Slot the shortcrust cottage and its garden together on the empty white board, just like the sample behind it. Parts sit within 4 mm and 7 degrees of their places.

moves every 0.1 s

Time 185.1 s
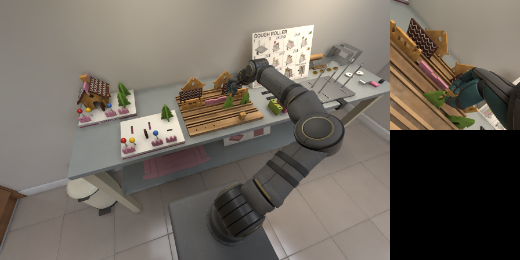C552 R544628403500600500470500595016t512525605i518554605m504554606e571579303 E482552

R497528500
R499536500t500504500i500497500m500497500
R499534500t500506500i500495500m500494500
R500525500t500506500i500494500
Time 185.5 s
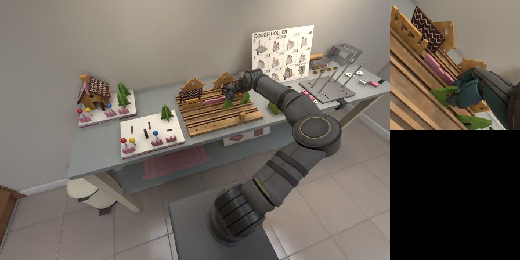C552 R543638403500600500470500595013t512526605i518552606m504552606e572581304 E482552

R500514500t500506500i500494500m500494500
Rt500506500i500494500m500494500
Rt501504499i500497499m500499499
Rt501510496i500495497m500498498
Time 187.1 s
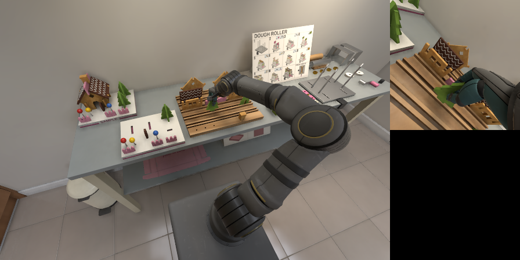C552 R518633390500600500470500595003t512532604i517547606m503548605e562567298 E482552

R442498470e469477493
R443498471
R443498471
R443499471
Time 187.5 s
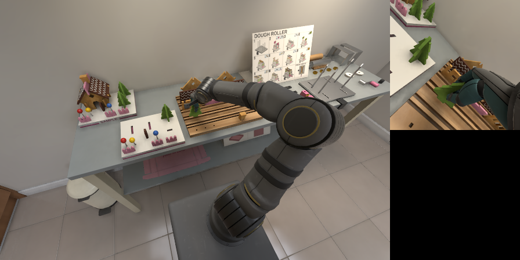C552 R496633379500600500470500595003t512532604i517547606m503548605e550558295 E482552

R443499471e466487495
R444498471e468490496
R449500473e472493499
R456502477e476496501
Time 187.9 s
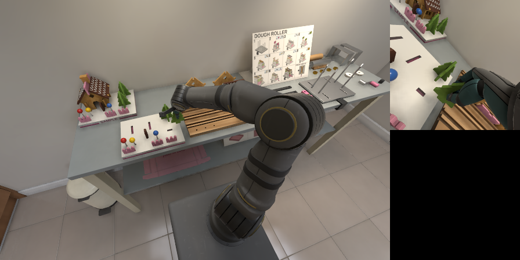C552 R476632369500600500470500595003t512532604i517547606m503548605e538554294 E482552

R471507486e484499504
R485509493e491501505
R495508498
hold
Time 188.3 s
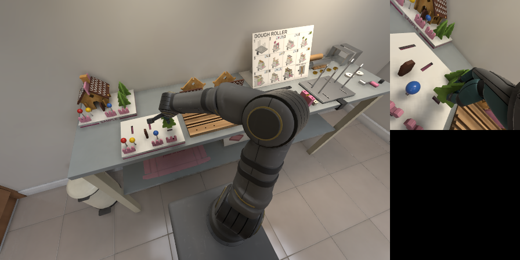C552 R468635365500600500470500595003t512532604i517547606m503548605e533554295 E482552

hold
hold
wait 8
R501501500501499501500
hold
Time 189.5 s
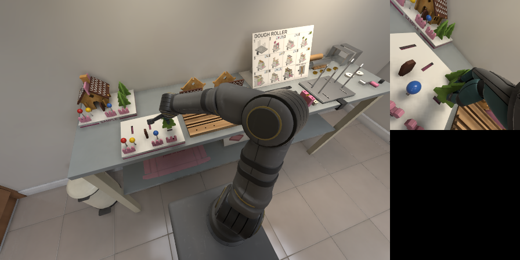C552 R468636365499600501469499595003t512532604i517547606m503548605e533554295 E482552

R501502500501498501500
R500503500
R500504500
R500505500
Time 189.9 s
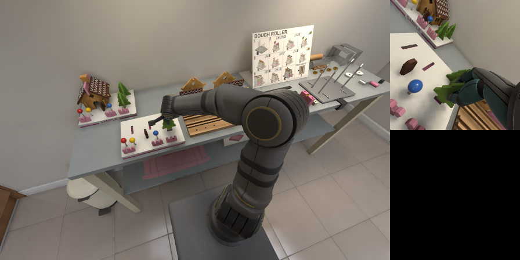C552 R468637365499600501468498595003t512532604i517547606m503548605e533554295 E482552

R501505501
R501506501
R500506500t500512495i500490496
R500506500
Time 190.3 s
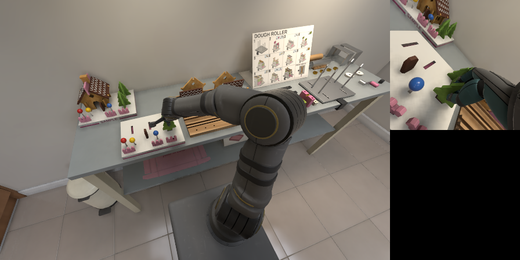C552 R468639365499600501468499595003t512531604i518547605m503548605e533554296 E482552

R500506500
R501506501
R501506501
R501499500
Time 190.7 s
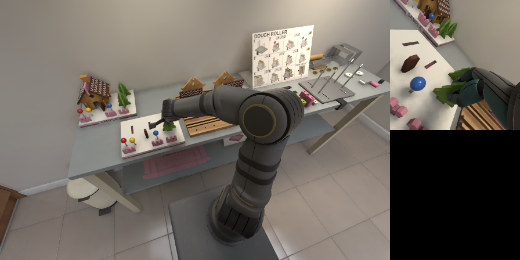C552 R468640365499600502467498595003t512531604i518546605m503548605e532555297 E482552

R501499500500500500500
hold
hold
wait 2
R501500501
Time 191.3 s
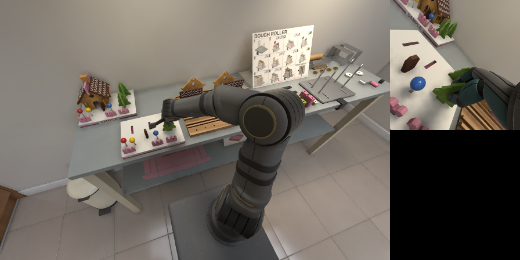C552 R468640365499600502467498595003t512531604i518546605m503548605e532554296 E482552

hold
hold
Rt502513496i499492497
hold
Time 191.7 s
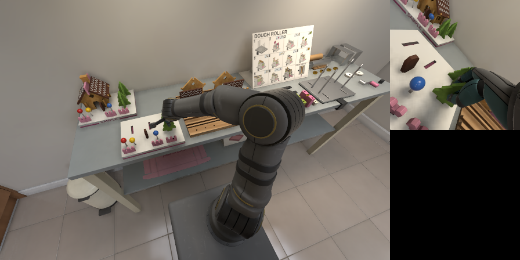C552 R468640365499600502467498595003t512531604i518546605m503548605e532554296 E482552

hold
R501500500
R501500500501501500500
hold
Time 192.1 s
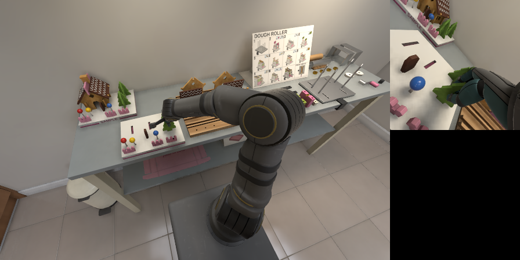C552 R468640365499600502468498595003t512531604i518547605m503548606e532554296 E482552

R500499500501502500500
R500499500501502500500
R500499501501502500500
R501499501501502500500
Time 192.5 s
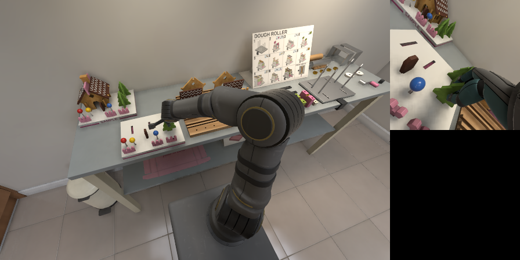C552 R468640364499600503470496595003t512531604i518547605m503548606e531554295 E482552

R501499501501502500500
R500499500501502500500
R500499500501502500500
R500499500501502500500
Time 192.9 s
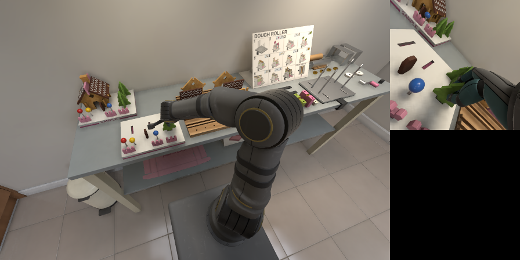C552 R468639365499600505472495596003t512531604i518547605m503548606e530554294 E482552

R500499500501502499500
hold
R500501500500502500500
R501503501
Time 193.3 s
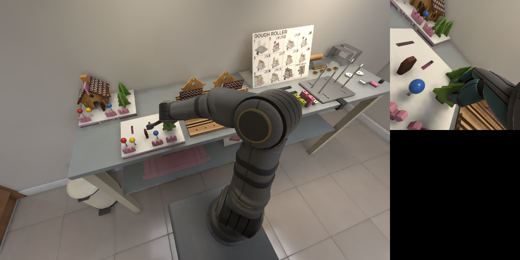C552 R468639364500600506474495596003t512531604i518547605m503548606e529553294 E482552

R501504501500501500500
R500505500t503513495i499491496m500494497
R500506500
R500506500
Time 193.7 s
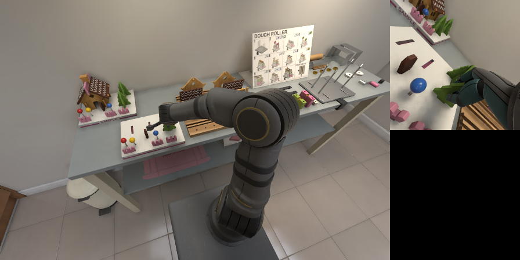C552 R468641364500600506475495597003t512531604i518547605m503547605e529554295 E482552

R501506501
R500504500
hold
R501501500
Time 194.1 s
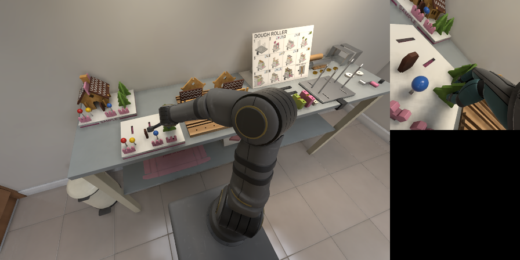C552 R468643364500600506475494597003t513531604i518547605m503547605e529554296 E482552

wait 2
Rt501506498i500496498m501498499
Rt500499500i500499500m500499500
Ri500501500m500501500
Rt500499500i500502500m499502500
Rt500498500i500502500m500503500
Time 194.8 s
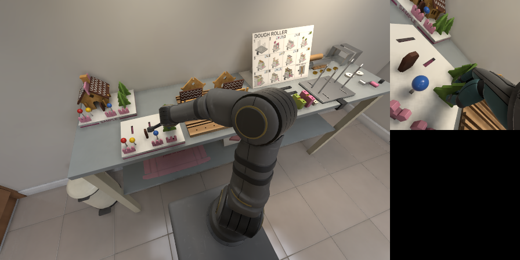C552 R468643364500600506475494597007t512529604i518548605m503549605e529554296 E482552

Rt500497500i500503500m500503500
R500500501t500496500i500505500m500505500
hold
hold
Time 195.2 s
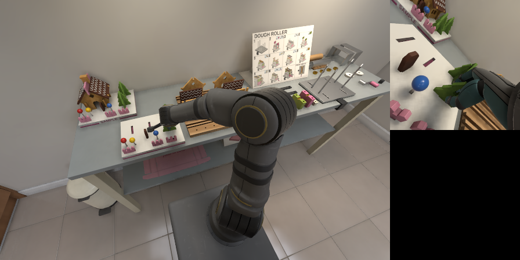C552 R468643365500600506475495597016t512525604i518553605m503554605e529554297 E482552

Rm501501500
R500496500
R500489500
R501477501
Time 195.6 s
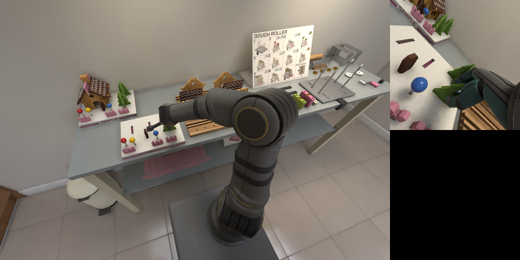C552 R468641364500600506475495597016t512525604i518554605m504554605e529554296 E482552

R501464501
R504459502e501492474
R509464504
R521476511501500498500
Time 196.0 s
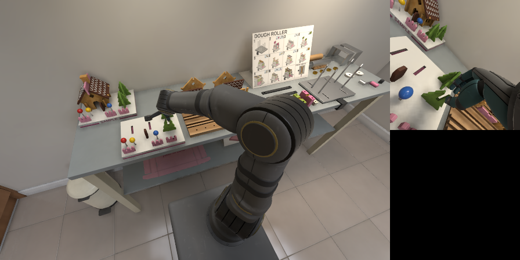C552 R470628366500600506475494597016t512525604i518554605m504554605e529551287 E482552

R536489518501500495500
R548499524502500491500t500499500i500501500
R554504527502499488500
R556506529503499486500e515504511
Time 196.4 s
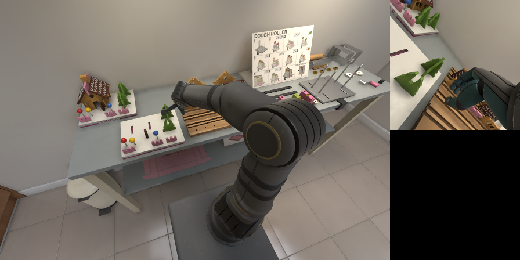C552 R487627374511599508474495596017t512525604i518555605m504554605e531551285 E482552

R556507529503499485500e515505514
R557508529503500484500e514505514
R556508528503499484500e513506514
R556508528504499484500e513507515
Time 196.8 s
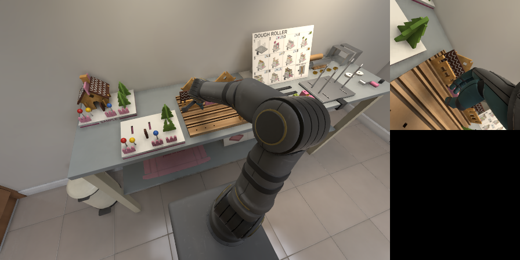C552 R508630384530595512472497596018t512524604i518555605m504554605e537553290 E482552

R556508528504499484500e513508516
R556507528504500484500e513509517
R556507528503500484500
R557508528503499484500
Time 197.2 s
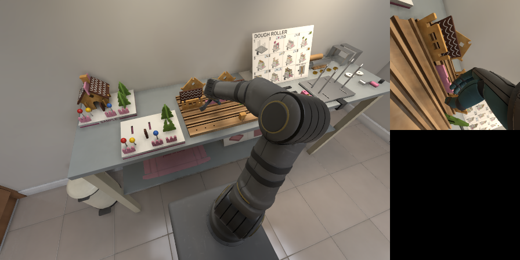C552 R530632395548586516471498596018t512524604i518555605m504554605e542556296 E482552

R557508528503499484500
R555508528503499486500
R552508527503499490500e518516517
R544509522502500494500e518515514
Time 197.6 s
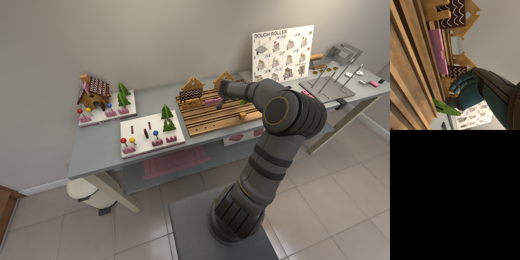C552 R550635405561577519470500595018t512524604i518555605m504554605e547561303 E482552

R532510514
R518508507
hold
R502501501
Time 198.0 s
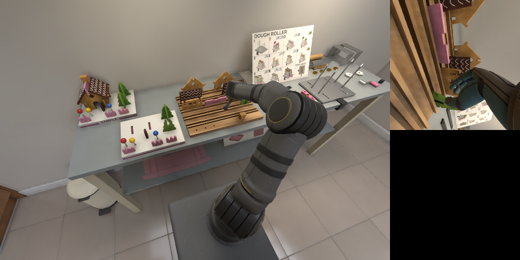C552 R556638407562576520470500595018t512524604i518555605m504554605e551565305 E482552

hold
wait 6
R502504502
R505509503
R510515505500500499500
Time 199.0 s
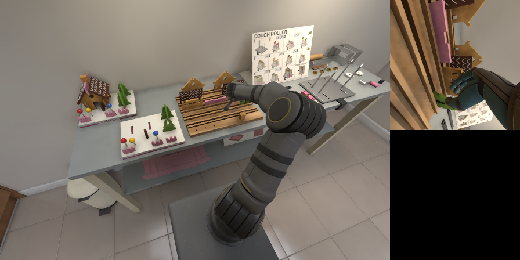C552 R557640408562576520470500595018t512524604i518555605m504554605e552565306 E482552

R514518505t501503500i500498500m500497500
R514517505t501505500i500496500m500495500
R511513503i500496500m500495500
R506507502t500504500i500496500m500495500
